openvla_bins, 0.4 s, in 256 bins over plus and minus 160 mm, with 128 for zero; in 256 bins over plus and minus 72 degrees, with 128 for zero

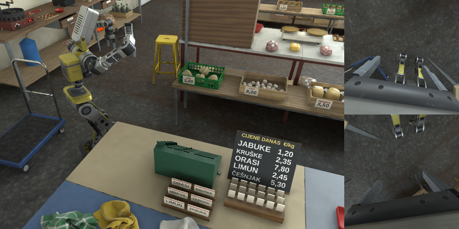R -331 -492 2174, 0 81 59, -59 -48 65, 110. L -538 -599 2410, 0 81 59, 59 48 -65, 110. Base. Camera 1235, 0 -81 -59

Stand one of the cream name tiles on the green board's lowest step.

128 128 128 128 128 128 255 128 128 128 128 128 128 255 217 117 104
